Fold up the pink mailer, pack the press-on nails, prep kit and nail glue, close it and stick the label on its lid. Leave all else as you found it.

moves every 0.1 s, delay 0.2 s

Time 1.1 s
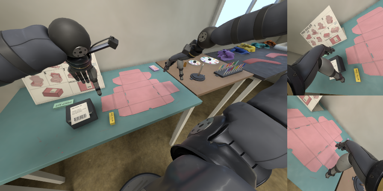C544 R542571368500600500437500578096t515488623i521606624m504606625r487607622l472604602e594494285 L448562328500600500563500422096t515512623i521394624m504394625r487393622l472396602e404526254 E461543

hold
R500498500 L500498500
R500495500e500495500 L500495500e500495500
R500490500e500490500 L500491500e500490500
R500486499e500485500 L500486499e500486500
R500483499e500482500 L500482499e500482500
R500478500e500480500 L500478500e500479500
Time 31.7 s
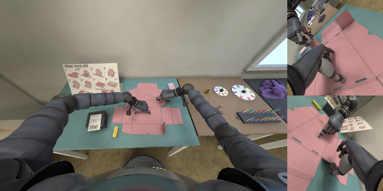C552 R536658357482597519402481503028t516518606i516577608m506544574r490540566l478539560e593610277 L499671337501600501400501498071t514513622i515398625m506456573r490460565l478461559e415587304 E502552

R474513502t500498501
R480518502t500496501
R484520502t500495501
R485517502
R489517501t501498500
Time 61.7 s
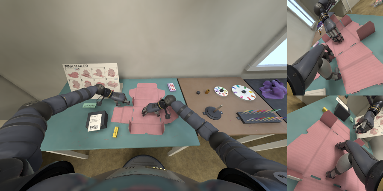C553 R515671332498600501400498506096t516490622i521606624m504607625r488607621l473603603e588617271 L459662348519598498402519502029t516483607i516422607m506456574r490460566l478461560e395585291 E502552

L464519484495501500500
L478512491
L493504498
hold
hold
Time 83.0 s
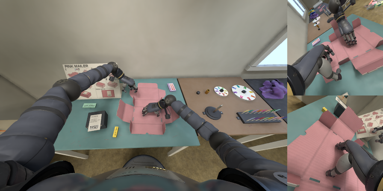C553 R515671332498600501400498507096t516493623i521606624m504604626r488607621l473603603e588617271 L474643367499598482400500503043t518491617i516411621m505455593r490463578l479463566e422574311 E502552

Rm500507500 Lt500508499i503497499
Rm500507500 Lm500484500r500478499l498471496
Rm500508500 Lr500489499l501488494
Lr500494499l501493496
Rm500509499
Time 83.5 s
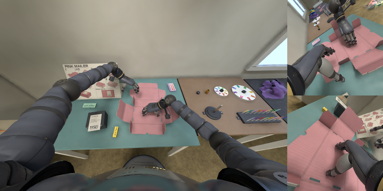C553 R515671332498600501400498507096t516493623i521606624m504604626r488607621l473603603e588617271 L474643367499598482400500503096t515512623i521397625m504397626r487398622l472402606e422574311 E502552

Rt499499499
Rm500507499 L501503501t500489502i500504501m500505500r500505500l500505503
L508509499t500482502i500511501m500512500r500512500l500511505
Rm500504500 L514515497i500509500r500512500l500511505
Rm500503500 L514519497t500489500i500506499m500511500r500512500l500512502
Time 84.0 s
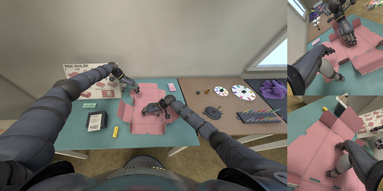C553 R515671332498600501400498507096t516492622i521606624m504609625r488607621l473603603e588617271 L476644367499598482400500503086t515503625i521403627m504399626r488399622l473404607e423575311 E502552

L510519497t500489500i500506499m500511500r500512500l500512501
Rm500502501 L505519498t500487500i500509500m500512500r500512500l500511500
L501519498i501510500m500512500r500512500l500503500
Rm500501501 L500518498t500498500i501510500m500511500r500506500l500503500
Rm500501501 L499518498t500498500i500509500m500506500r500505500
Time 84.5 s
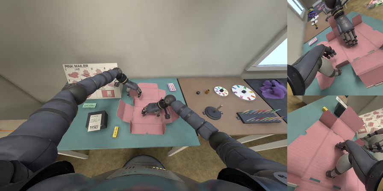C553 R515671332498600501400498507096t516492622i521606624m504609625r488607621l473603603e588617271 L480653365499598482400500503054t515485625i521415626m504416626r488417622l473422609e427579311 E502552

Rm500500501 L500517499i500505500m500504500r500504500e506505499
L500516499t500497499m500502499
Rm500500501 L500510500t500490498i500505499m500504499
Rm500499501 Lt500499500i500501500m500501500
hold
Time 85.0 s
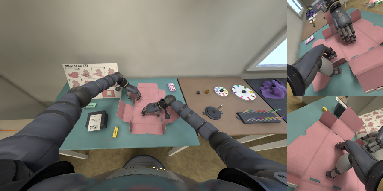C553 R515671332498600501400498507096t515492622i521606624m504608625r488607621l473603603e588617271 L480661363499598482400500503040t515481624i521424626m504425625r488425622l473423609e431583310 E502552

Rt500500501
Rm500498501
hold
L499501501
Rm500498501
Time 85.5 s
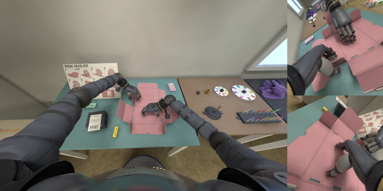C553 R515671332498600501400498507096t516492623i521606624m504608625r488607621l473603603e588617271 L480662363499598482400500503039t515480625i521426626m504426625r488425622l473423609e431584310 E502552

hold
hold
hold
hold
Rm500497502
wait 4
Rm500497502
Rt501500500
Rm500496502
Rm500496501
hold
hold
hold
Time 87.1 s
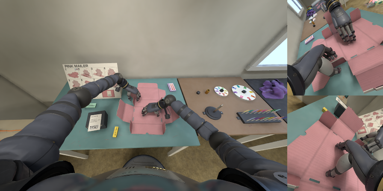C553 R515671332498600501400498506096t516491623i521606624m504607625r488607621l473603603e588617271 L480662363499598482400500503039t515480625i521425626m504426625r488425622l473423609e431584309 E502552

hold
hold
Rm500496502
hold
Rt501501500
hold
hold
Rm500495502
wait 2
L500500501t500497500i500504500m500503500r500503500l500501500
L500499501t500495500i500506500m500505500r500505500l500504500
Lt500495500i500507500m500505500r500505500
Lt500495500i500507500m500505500r500505500l500504500
Rm500494501 Lt500495500i500507500m500505500r500505500l500504500
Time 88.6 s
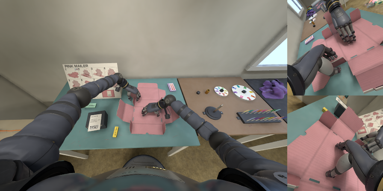C553 R515671332498600501400498506096t516491623i521606624m504607625r488607621l473603603e588617271 L480661363499598482400500503034t515478625i521429626m504429625r488428622l473425609e430584309 E502552

L501501501t500495500i500507500m500505500r500505500l500504500
Lt500495500i500507500m500505500r500505500l500505500
Lt499495500i500507500m500505500r500505500l500505500
Rm500494502 L501501501t499495500i500507500m500505500r500505500l500505500
Lt500495500i500507500m500506500r500505500l500506500
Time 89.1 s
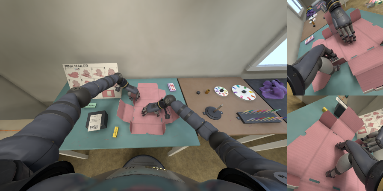C553 R515671332498600501400498506096t516491622i521606624m504607625r488607621l473603603e588617271 L480661363499598482400500503015t516470625i521441626m504437626r488436622l472432610e430584309 E502552

L501501501t500495500i500506499m500506500r500505500l500506500
L501501501t500495500m500506500r500505500l500506500
Lm500506500r500505500l500506500
Rm500494503 Lt501493498i499505499m500501499r500510500l500511500
Lt502482492i499512495m500503497
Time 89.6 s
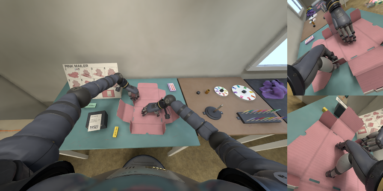C553 R515671332498600501400498506096t516491622i521606624m504607625r488607621l473603603e588617271 L480661363499598482400500503002t515464625i521448626m504445626r488443622l472440610e430584309 E502552

L500501501502500500500t504471486i498518492m501506496
L500499498508500500500t504469484i498519491m501506496r501507497
L499496493513500500500m501505497r502508496
Rt501501500m500493502 L499494490516500499500
L499495489517500499500t504470485i498519491
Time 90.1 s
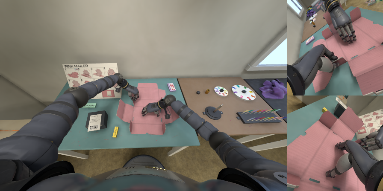C553 R514671332497600501400497506096t516491623i521606624m504607626r488607621l473603603e587617271 L480661362499600490400499503000t515461624i521449626m505448624r487449623l472451610e420582307 E502552

L500495489517499499500e466488489
Rm500493501 L500496489517499499500
L500497488517500499500
Rm499493501 L500497488517500499500
L500499489516500499500
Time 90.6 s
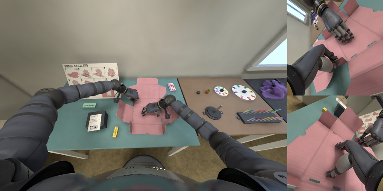C553 R514670331497600501400497506096t516491622i521606624m505607625r488607621l473603603e588617271 L480659357500597523400499503000t515461624i521449626m505448624r487449623l472451610e403577301 E502552

L500500489515500499500
Rm498492502 L501502488514500499500e486512484
L501503488513500499500
L499505486510500500500
Rm497492502 L499506484505500500500
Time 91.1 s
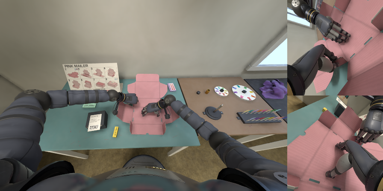C553 R514671331498600500400498506096t516491622i521606624m505607625r488607621l473603603e587617271 L480658352502587550400500503000t515461624i521449626m505448624r487449623l472451610e395580294 E502552

L499508483502499500500m499504499r501508496
L499511482501499501500
L500513482501499501500
Rm496491503 L501514483500499500500
L501515485499500500500t508470486
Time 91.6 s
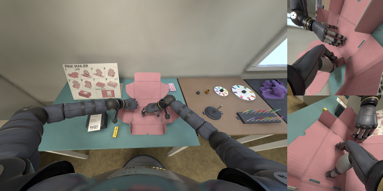C553 R514671331498600500400498505096t515491622i521606624m505607625r488607621l473603603e587617271 L480660345502581558400500503000t513461624i521449626m504449624r487450622l472451610e391588286 E502552

L500515488499500500500
Rt502501500 L500514490499499500500
Rm496491502 L499514492499499500500
L499512494i498520490l501501499
hold
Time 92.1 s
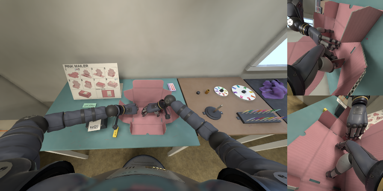C552 R514671331497600501400497505096t515491622i521606624m505607625r488607621l473603603e587617271 L481664339502579561400500503000t513461624i521449626m504449624r487451622l472451610e390594280 E502552

Rt503501501m496491502
hold
hold
Rm496491502 Lt509470486m501502499l500501500
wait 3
Rm495491502
Rt504501500
R505511500499502497500
hold
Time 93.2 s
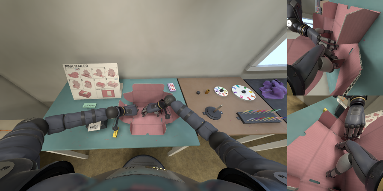C552 R514671331497600500400497505096t515490622i521606624m504606625r488607621l473603603e587617271 L481665339503579561400501503000t513461624i521449626m504449624r487451622l472451609e391596279 E502552

Rm498492502 Lt510470485l500501499
Rm499493502
hold
Rm500494502
hold
Rm500495501
Rm501495501
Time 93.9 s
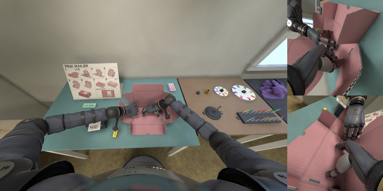C553 R515671332497600501400497506096t516491622i521606624m502605625r488607621l473603603e588617271 L481665338503579561400501503000t514461624i521449626m504449624r487451622l472451609e390596278 E502552

hold
Rm501496502
hold
Rm501496502
hold
Rm501496502
Rt502500500
Rm501497502 Lt511470485i497521490l500501500
hold
Rt501500500
hold
Rm501497501
hold
hold
Rm501498501
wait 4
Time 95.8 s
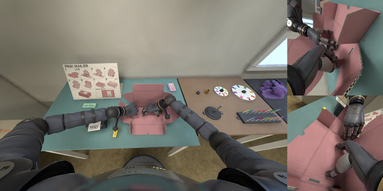C553 R515671332498600501400498507096t517492622i521606624m504606625r488607621l473603603e588617271 L481665338503579561400501503000t515461624i522449626m504449624r487451621l472451609e390595278 E502552

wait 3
Lt511470485i497522489r502507496
Rt500500501m501498502
hold
Rm501499502
Rt500500499 Lr501506497l501501500
Rt500500499
hold
Rm502499501
hold
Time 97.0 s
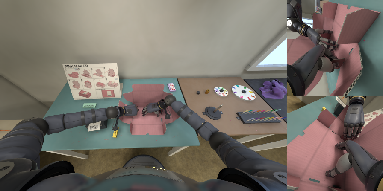C553 R515671332497600501400497507096t517492622i521606624m504606626r488607621l473603603e588617271 L481665338502579561400500503000t515461624i521449626m504449624r488451621l472451609e390595279 E502552

hold
Rm501499500
hold
Rt499506503i500498500m501497500r500497500l500498501
Rt499519503i500490501m500489500r500489500l500491504 L499508500497498501500
R502510497t498518502i500486501m500487501r500488500l500490505 L499508503495496501500
R503498498t499515501i500486500m500486501r500488500l500488504 L499508504
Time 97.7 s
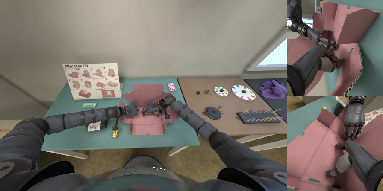C553 R515671332499600501400498507096t517492623i521604625m504606625r488605621l473601604e588617271 L481665338502579561400500503000t515461624i521449626m504449624r488451621l473451609e390595279 E502552

R503483498t500514500i500487500m500485501r500488500l499487502 L498509503497498500500
R509473495502499500500t500510500i500488500m500488500r500488500l500488501 Lt510471486r501505498l499501499
R518473488505499500500t500510500i500487500m500488500r500488500l500491500
R526480480507499500500t500510500i500495500m500488500r500488500l500497500
R530486476509499500500t500502500i500495500m500489500r500495500l500498500
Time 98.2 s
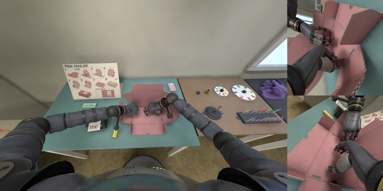C553 R518663329500600503400500506059t515511624i521582625m504587625r488585621l473580610e592615270 L482665339501581559400501501000t516461624i521449626m505449624r488452621l472452609e391595279 E502552

R529492472511499500500t500502500i500497500m500495500r500496500
R526495469514499499500i500499500m501500500
R521496464516498499500t501515497i500493499m500497499
R516497461517498499500t500501500i500499500m500499500
R509496459517498499500t500509498i500494499m500496499
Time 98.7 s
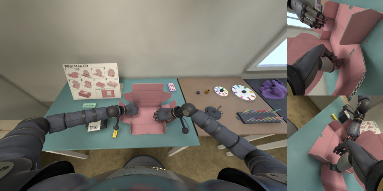C553 R534656312500596528400499503040t515520624i521574625m504576625r488575622l473577610e615608247 L481665339501581559400501500000t516461624i521449626m505449624r488452621l472452609e391595279 E502552

R504494460516498500500t499494501i500502500m500500501
R500499471512498500500
R499508486508498499500
R500515500i500502501
R500519508501500500500
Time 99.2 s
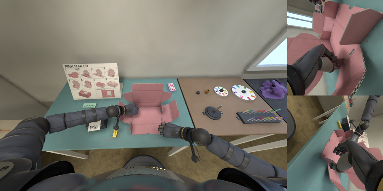C553 R537654296500586551400500500039t515520624i521573625m504575626r488575622l473577610e624600229 L481665339501581559400501500000t516461624i521449626m505449624r488452621l472452609e391596280 E502552

R499519512
R500518511
R500511508
Lt508471487m500501500r501504498l501500500
R500501502
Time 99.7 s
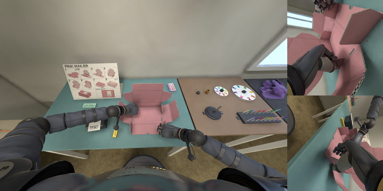C553 R537663300500585553400500500041t515519624i521575626m504575626r488575622l473577610e621603228 L481665339501581559400501500000t516461624i521449626m505449624r488452621l472452609e391596279 E502552

hold
Rt500502500i500496500m500497500r500498500
R500500503t500505500i500494500m500494500r500495500l500497500
R501500506500499500500i500494499
Rt500504500i500494499m500494499r500495500l500497500
R500501503499499500500t500504500i500495500m500494500r500495500l500496500
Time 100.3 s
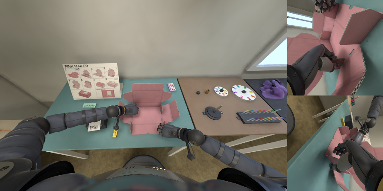C553 R537664300500585553400500499036t515521624i521571626m504572626r488573622l473576610e621604229 L481665339501581559400501500000t516461624i521449626m504449624r488452621l473452609e391596279 E502552

Rm500495500r500495500
R499501501t500504500i500496500m500495500r500495500l500496500
Rt500504500i500495500m500494500r500495500l500495500
R499500500t500504500i500495500m500495500r500495500l500495500
R499500501t500504500i500495500m500495500r500495500l500494500
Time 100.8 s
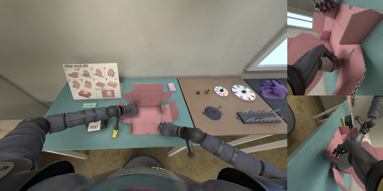C553 R537664302499585553400500498022t515527624i521564625m504564625r488565622l472571610e621603231 L481665339501581559400501500000t516461624i521449626m504449624r488452621l473452609e391596279 E502552

Rt500504500i500495500m500494500r500495500l500494500
R499501501t500504500i500495500m500495500r500495500l500494500
Rt500504500i500495500m500494500r500495500l500494500 Li498523488m500502499r500503498
Rt500504500i500495500r500495500l500494500
R499500501t500505500i500495500r500495500l500494500
